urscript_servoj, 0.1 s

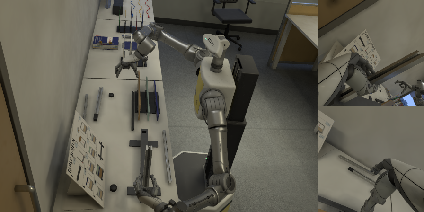R joints 88 53 -55 113 -110 97 -106, 556 -83 284, 0 0 -100, 100 0 0, 104, tips 9 -10 133, 26 112 135, 7 113 135, -11 44 71. L joints -13 52 47 80 141 -88 23, 387 599 186, 7 -99 13, -100 -7 3, 32, tips 15 -27 134, 26 -74 136, 7 -75 135, -11 -46 61. Torso joints 607. Base. Camera 401 1528 1317, -3 -79 -61, -100 -4 9
servoj([1.5416, 0.9329, -0.9556, 1.9688, -1.9269, 1.6872, -1.8500]) # right
rq_move(0) # right
set_thumb([0.009, -0.010, 0.133]) # right
set_index([0.026, 0.112, 0.135]) # right
set_middle([0.007, 0.113, 0.135]) # right
set_ring([-0.011, 0.044, 0.071]) # right
servoj([-0.2318, 0.9030, 0.8198, 1.4022, 2.4578, -1.5424, 0.4093]) # left
rq_move(177) # left
set_thumb([0.015, -0.027, 0.134]) # left
set_index([0.026, -0.074, 0.136]) # left
set_middle([0.007, -0.075, 0.135]) # left
set_ring([-0.011, -0.046, 0.061]) # left
set_torso([0.607])
set_base([0.000, 0.000, 0.0000])

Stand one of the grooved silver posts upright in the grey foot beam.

servoj([-0.1913, 0.9357, 0.8232, 1.2834, 2.4499, -1.6149, 0.3826]) # left
rq_move(167) # left
set_thumb([0.014, -0.024, 0.134]) # left
set_index([0.026, -0.077, 0.136]) # left
set_middle([0.007, -0.078, 0.135]) # left
set_ring([-0.011, -0.045, 0.067]) # left
